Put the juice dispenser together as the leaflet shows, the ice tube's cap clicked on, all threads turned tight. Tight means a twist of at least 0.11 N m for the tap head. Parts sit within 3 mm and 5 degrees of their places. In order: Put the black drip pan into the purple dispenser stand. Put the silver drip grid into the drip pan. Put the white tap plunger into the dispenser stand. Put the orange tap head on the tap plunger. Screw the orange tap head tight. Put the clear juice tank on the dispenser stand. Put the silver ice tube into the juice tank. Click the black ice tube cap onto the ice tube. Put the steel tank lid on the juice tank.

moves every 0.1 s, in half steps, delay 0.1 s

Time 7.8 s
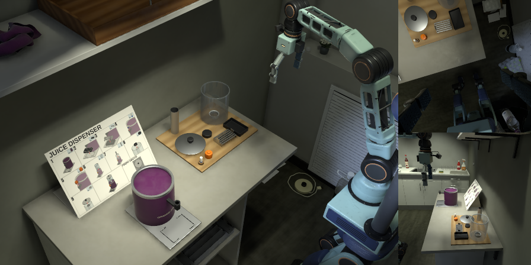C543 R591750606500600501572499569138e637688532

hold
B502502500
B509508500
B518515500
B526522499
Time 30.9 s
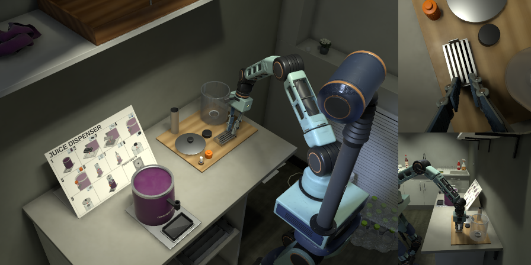C543 R548851638481597482433500574021e587728587

R500482500
R500466500
R500458500
R500458500e497478485
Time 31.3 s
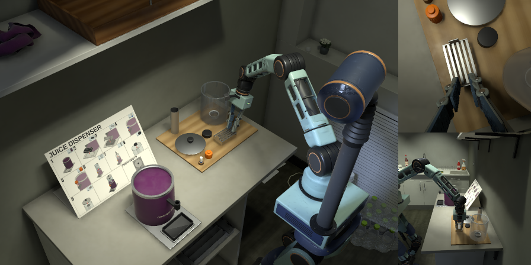C543 R548845638481597483433500574021e588725585

R500464500
R500478500
R500490500
hold
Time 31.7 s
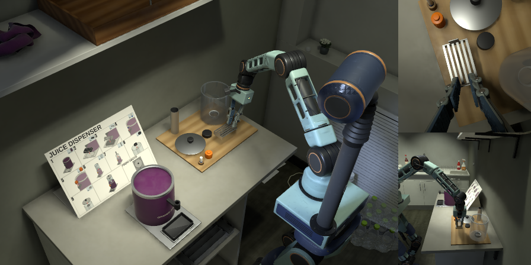C543 R548839638481597483433500574021e587722583

hold
hold
R494488485
R488478465
R479478437500498500500
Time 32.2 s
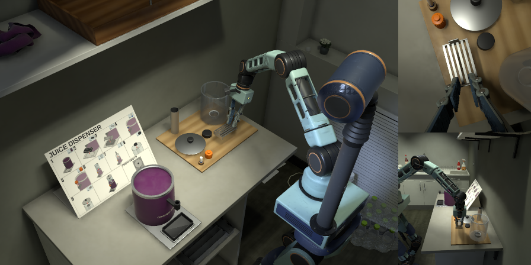C543 R547839637481597482433500574021e587721582

R472486417
R471492408499498498500
R469492402
R468494401
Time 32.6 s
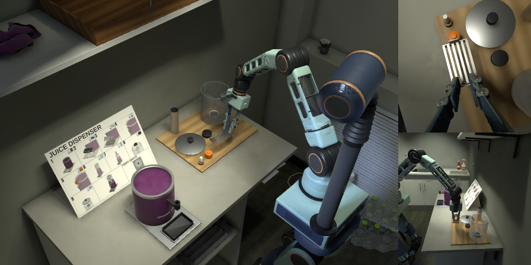C543 R541835618481597483432500574021e586709570

R469494402498496501500
R469494402
R468494401
R468494401499498498500e484474448
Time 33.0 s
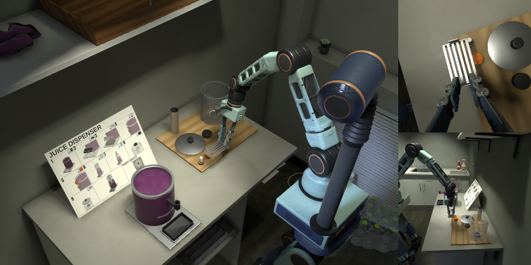C543 R535834599481597483431500572021e585703563

R468494403
R466494402
R469494402498498501500
R469494402498496501500
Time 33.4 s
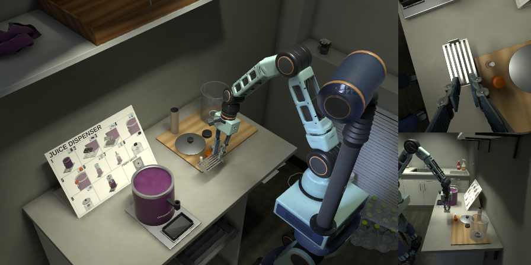C543 R526833575482597483430500572021e581697550

R469494402
R469494402
R468494401498498501500
R468494403500496500500
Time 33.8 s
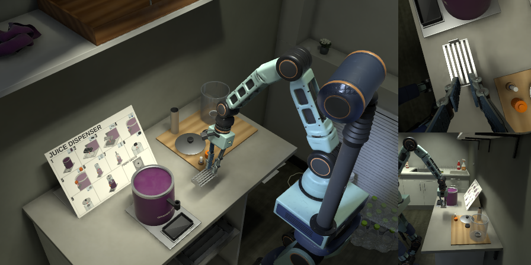C543 R520832553482597482429500571021e579694540

R468496403
R461502405
R457510409498498501500
R449522416e455520466
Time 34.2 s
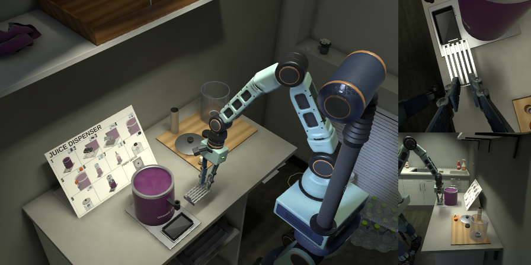C543 R512832532483597482428500569021e574695532

R443534425
R442540433
R446536443
R459528458
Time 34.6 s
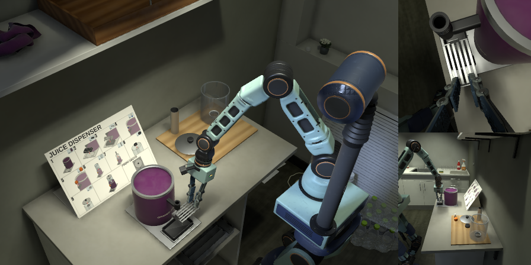C543 R501839518483597482427500569021e564700526

R474518472
R488508486
hold
hold
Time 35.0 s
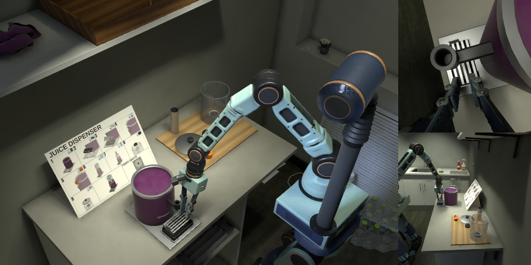C543 R494843511482597482427500569021e558704523

hold
hold
hold
R500500500502500506500
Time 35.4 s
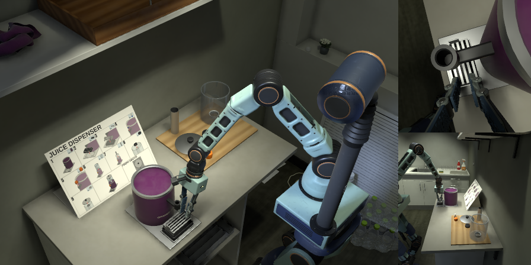C543 R495843511482597481428500569021e558704523

R502502499505500511500
R503502498505502514500
R505502497505502514500
R504504499504500509500
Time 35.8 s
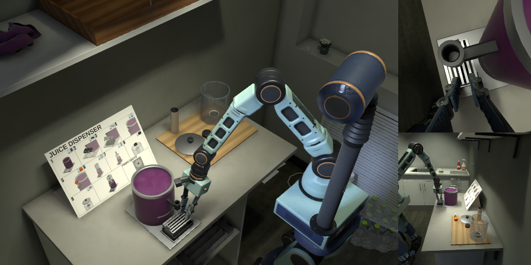C543 R495843510474595485428492569021e560703524

R503506501502500506500
R501506502
R502504503502500499500
R503502501504500495500
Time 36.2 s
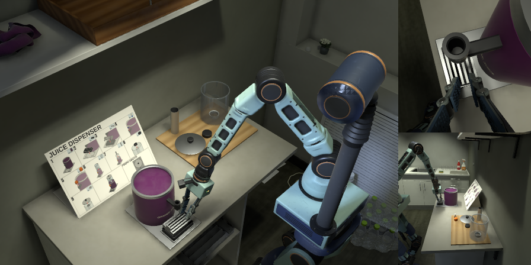C543 R495845511471595486429488569021e560703524

R501500497505500494500
R499498496504500495500
R501500497501500497500
R498504501493500493500
